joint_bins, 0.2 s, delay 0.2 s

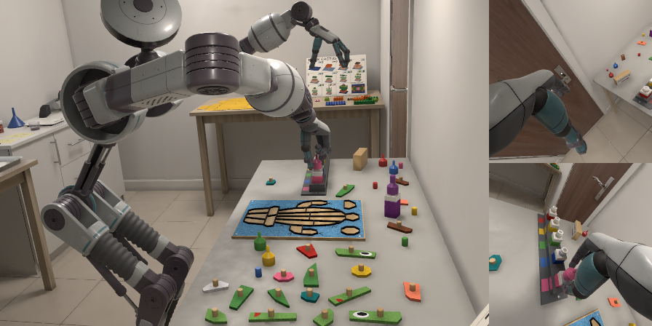R joints 140 33 -116 114 76 -37 34, 671 57 101, 0 -1 -100, 56 83 -1, 21, tips 21 30 153, 23 87 155, 9 54 93. L joints 118 81 -58 85 95 -81 -12, 698 636 355, 0 0 -100, -96 30 0, 119, tips 22 14 152, 30 -130 154, 6 -130 154. Torso joints 345. Base. Camera 766 -1417 557, -21 93 -29, 98 20 -8

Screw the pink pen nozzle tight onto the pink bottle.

106 132 156 116 164 104 51 44 128 128 128 128 128 128 128 128 128 129 128 128 128 128 127 128 255 128 128 128 128 128 128 128 128 128 127 128 128 128
